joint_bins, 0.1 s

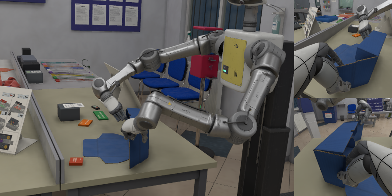R joints 68 32 -98 38 -26 82 106, 609 -121 99, -61 5 -79, 7 100 1, 0, tips 17 41 133, 18 59 134, 7 49 67, -11 47 59. L joints 32 37 -14 87 89 -80 -9, 636 217 135, -38 -46 -80, -72 69 -6, 27, tips 14 -21 134, 16 -81 135, 7 -47 78, -11 -43 71. Torso joints 793. Base. Camera 984 1581 667, -26 -93 -25, -97 25 5

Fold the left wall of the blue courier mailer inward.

128 128 128 128 128 128 128 0 128 131 126 129 126 126 128 128 128 128 128 128 135 124 125 117 130 125 123 67 128 128 128 128 128 128 128 128 128 128 128 128 128 128 128 128
